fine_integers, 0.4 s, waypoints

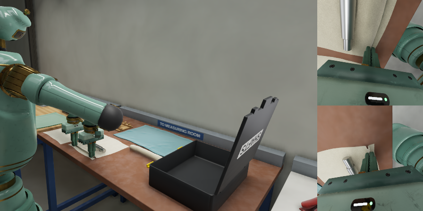R 333 -214 13, -1 1 -100, -100 0 1, 2. L 339 -42 13, -1 1 -100, -100 0 1, 2. Base. Camera -206 -1066 509, 75 62 -24, 65 -76 4
33262,-21376,1316,22183,-22238,-127,160,33931,-4173,1318,-22170,22239,142,168,0,0,0

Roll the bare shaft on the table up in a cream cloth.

33598,-21406,1225,22148,-22196,-156,0,34200,-4130,1181,-22165,22213,150,133,2,13,0
